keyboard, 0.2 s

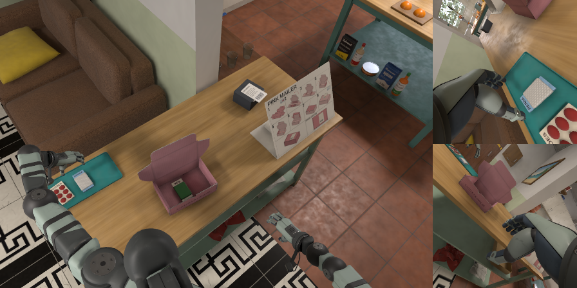R 263 1138 390, -19 94 29, -52 -35 78, 61, tips 12 2 104, 18 76 105, 3 76 105, -10 76 102. L -529 1186 650, -8 100 6, -75 -2 -66, 73, tips 13 4 105, 17 -82 105, 3 -82 105, -11 -83 102. Base. Camera 2120, 4 83 55, 100 -5 0

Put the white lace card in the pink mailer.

L> d7 f40 s4 z4 thumb 0 2 0 index 0 -2 0 middle 0 -2 0 ring 0 -1 0
